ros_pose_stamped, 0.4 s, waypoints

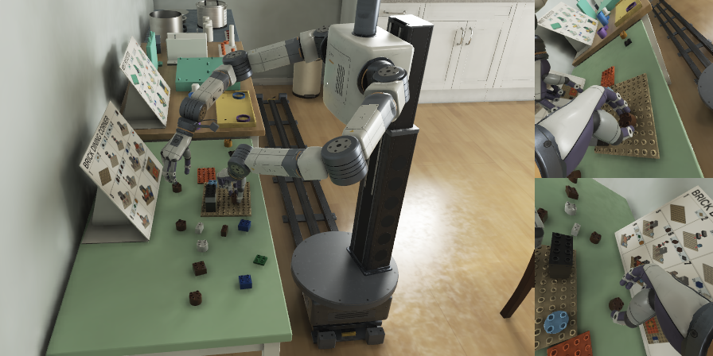R 659 -15 66, -1 0 -100, 77 64 -1, 52, tips 15 13 124, 23 80 125, 6 81 125, -10 40 66, -22 39 60. L 498 108 38, -1 -1 -100, -13 99 -1, 24, tips 15 -26 124, 23 -65 125, 6 -66 125, -10 -43 56, -22 -42 51. Base. Camera 808 1355 918, -27 -80 -53, -95 30 3
right_pose: {position: {x: 0.6588, y: -0.0149, z: 0.0663}, orientation: {x: -0.424, y: -0.905, z: 0.002, w: 0.002}}
right_gripper: {position: 0.0523}
right_thumb: {thumb_x: 0.0150, thumb_y: 0.0131, thumb_z: 0.1243}
right_index: {index_x: 0.0234, index_y: 0.0802, index_z: 0.1255}
right_middle: {middle_x: 0.0061, middle_y: 0.0806, middle_z: 0.1250}
right_ring: {ring_x: -0.0099, ring_y: 0.0402, ring_z: 0.0664}
right_little: {little_x: -0.0215, little_y: 0.0390, little_z: 0.0599}
left_pose: {position: {x: 0.4982, y: 0.1084, z: 0.0377}, orientation: {x: 0.064, y: -0.998, z: 0.004, w: 0.007}}
left_gripper: {position: 0.0243}
left_thumb: {thumb_x: 0.0153, thumb_y: -0.0261, thumb_z: 0.1244}
left_index: {index_x: 0.0234, index_y: -0.0647, index_z: 0.1249}
left_middle: {middle_x: 0.0061, middle_y: -0.0662, middle_z: 0.1250}
left_ring: {ring_x: -0.0099, ring_y: -0.0428, ring_z: 0.0561}
left_little: {little_x: -0.0219, little_y: -0.0417, little_z: 0.0508}
base: {forward: 0.0000, left: 0.0000, turn_left: 0.000}

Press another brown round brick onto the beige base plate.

right_pose: {position: {x: 0.6702, y: -0.0278, z: 0.0455}, orientation: {x: -0.402, y: -0.916, z: 0.000, w: 0.002}}
right_gripper: {position: 0.0537}
right_thumb: {thumb_x: 0.0151, thumb_y: 0.0131, thumb_z: 0.1245}
right_middle: {middle_x: 0.0061, middle_y: 0.0805, middle_z: 0.1252}
right_ring: {ring_x: -0.0099, ring_y: 0.0402, ring_z: 0.0656}
right_little: {little_x: -0.0213, little_y: 0.0394, little_z: 0.0597}
left_pose: {position: {x: 0.4982, y: 0.1086, z: 0.0375}, orientation: {x: 0.065, y: -0.998, z: 0.006, w: 0.007}}
left_gripper: {position: 0.0095}
left_thumb: {thumb_x: 0.0170, thumb_y: -0.0441, thumb_z: 0.1194}
left_index: {index_x: 0.0228, index_y: -0.0563, index_z: 0.1224}
left_middle: {middle_x: 0.0062, middle_y: -0.0582, middle_z: 0.1223}
left_ring: {ring_x: -0.0100, ring_y: -0.0431, ring_z: 0.0560}
left_little: {little_x: -0.0216, little_y: -0.0418, little_z: 0.0507}
